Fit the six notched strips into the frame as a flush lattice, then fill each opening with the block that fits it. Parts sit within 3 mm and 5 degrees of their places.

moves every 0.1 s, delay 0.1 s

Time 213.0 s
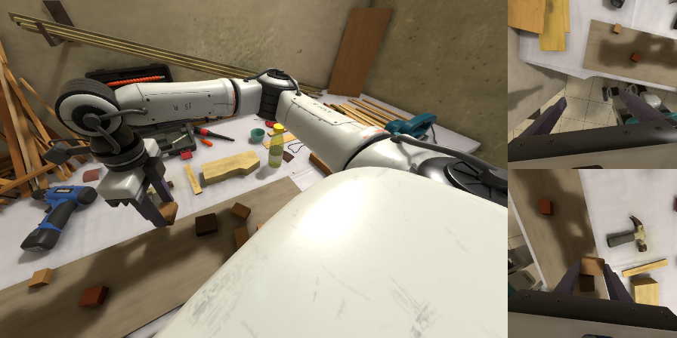C545 R452594306499600500491500600054e518538342 L396562214500600500569500573128e395525145

R551501519500496499500
R551501519500496499500
R552500519500497499500
R552500519500497499500
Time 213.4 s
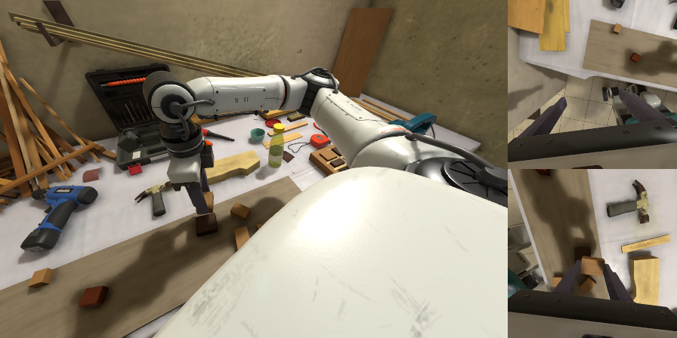C545 R474594314499600500486500599054e542539347 L396562214500600500569500573128e395525145

R551500519500497498500
R551500519500496499500
R551500519500496499500
R551500519500497499500
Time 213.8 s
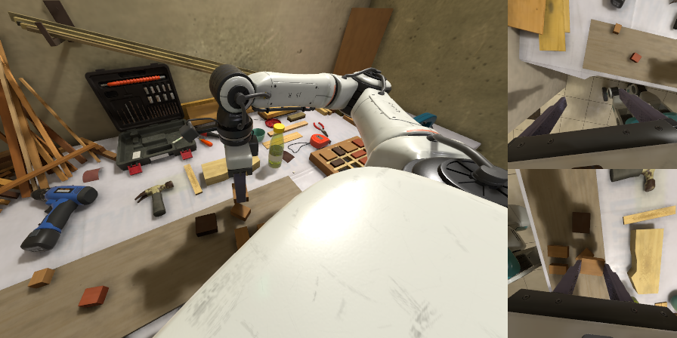C545 R497594323499600500481500598054e568539344 L396562214500600500569500573128e395525145

R551500519500497499500
R551500519500497499500
R551500520500497499500
R551501520500497499500
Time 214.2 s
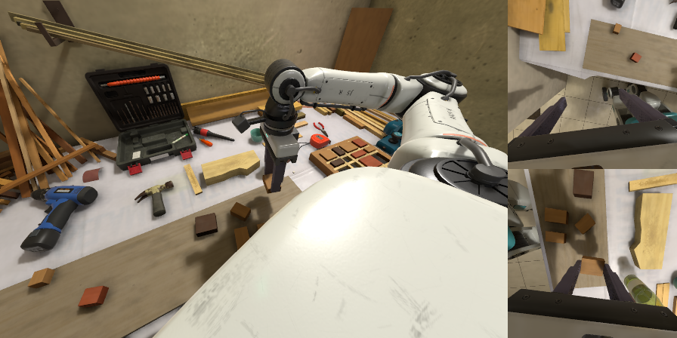C545 R519594331499600500476500597054e594536330 L396562214500600500569500573128e395525145

R551501519500497499500
R550500519500496500500e538496457
R551500519500496500500e530499458
R551500519501497499500e525498460
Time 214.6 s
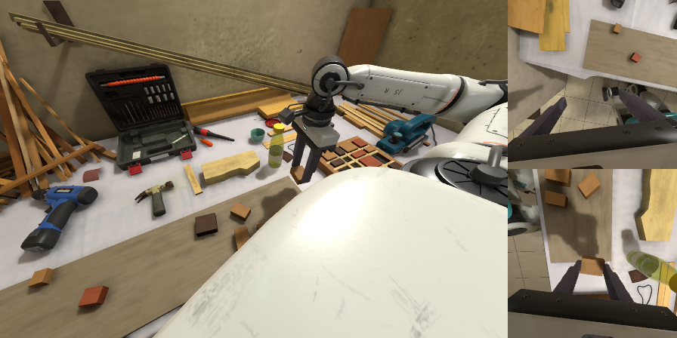C545 R541594339499600499471501596054e611534311 L396562214500600500569500573128e395525145

R551500519501497499500e520498463
R550500519500496499500
R551500519500496499500
R551500519501497499500
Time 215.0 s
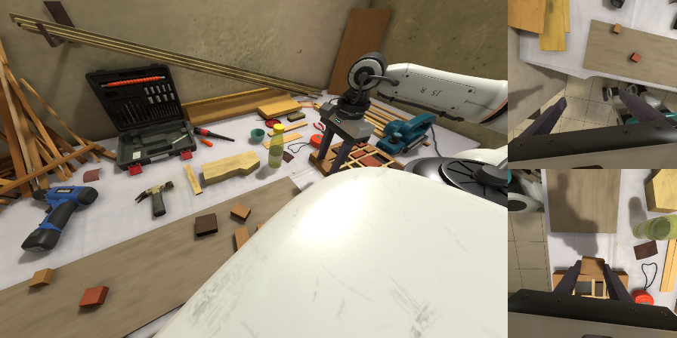C545 R564595347499600499466501594054e618533296 L396562214500600500569500573128e395525145

R551500519501497499500e506501481
R551500519500496499500e504503487
R550500519500496500500
R550500519501497499500
